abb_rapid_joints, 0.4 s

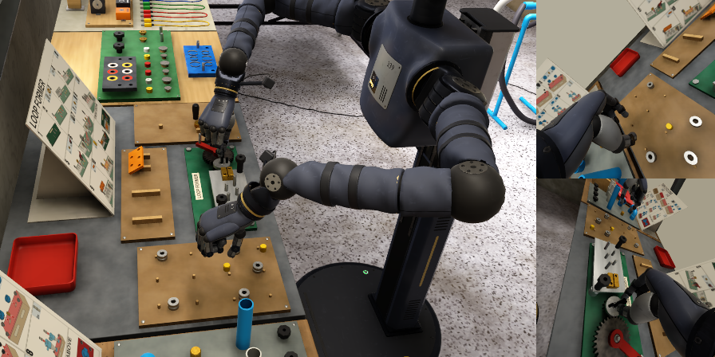R joints 88 44 -102 111 76 -40 13, 489 -62 75, -1 3 -100, 51 86 2, 0, tips 15 36 124, 16 59 125, 7 45 63, -10 43 56, -22 42 51. L joints 108 69 -120 107 71 -44 36, 555 333 111, 0 0 -100, -98 19 1, 19, tips 15 -23 124, 15 -71 126, 6 -44 74, -10 -41 66, -22 -39 60. Torso joints 709. Base. Camera 685 1108 890, -21 -77 -60, -97 21 8
T_ROB_R: MoveAbsJ [87.6,43.9,-102.1,111.5,76.2,-40.0,13.4], vmax, fine, tool0;
T_ROB_R: g_MoveTo 0.5;
T_ROB_R: Set_thumb [15.0,36.5,123.9];
T_ROB_R: Set_index [15.7,59.0,124.9];
T_ROB_R: Set_middle [6.6,44.9,62.8];
T_ROB_R: Set_ring [-10.0,43.1,55.8];
T_ROB_R: Set_little [-21.9,41.6,51.1];
T_ROB_L: MoveAbsJ [108.2,69.1,-119.9,107.0,71.0,-44.0,36.3], vmax, fine, tool0;
T_ROB_L: g_MoveTo 19.3;
T_ROB_L: Set_thumb [15.2,-22.8,124.0];
T_ROB_L: Set_index [15.2,-70.6,125.6];
T_ROB_L: Set_middle [6.3,-43.5,74.3];
T_ROB_L: Set_ring [-9.7,-40.5,66.2];
T_ROB_L: Set_little [-21.5,-39.3,59.7];
Set_torso [709.1];
Set_base [0.0,0.0,0.0];

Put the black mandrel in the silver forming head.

T_ROB_R: MoveAbsJ [86.9,43.8,-102.3,111.1,75.5,-39.5,13.4], vmax, fine, tool0;
T_ROB_R: g_MoveTo 0.0;
T_ROB_R: Set_thumb [15.8,43.5,121.7];
T_ROB_R: Set_index [16.5,51.8,122.6];
T_ROB_R: Set_middle [6.6,45.0,63.3];
T_ROB_R: Set_ring [-10.2,43.4,55.6];
T_ROB_R: Set_little [-21.5,41.6,51.2];
T_ROB_L: g_MoveTo 19.2;
T_ROB_L: Set_thumb [15.3,-22.6,124.0];
T_ROB_L: Set_index [15.3,-70.7,125.3];
T_ROB_L: Set_middle [6.2,-43.6,74.0];
T_ROB_L: Set_ring [-9.8,-40.1,66.0];
T_ROB_L: Set_little [-21.4,-39.4,59.7];
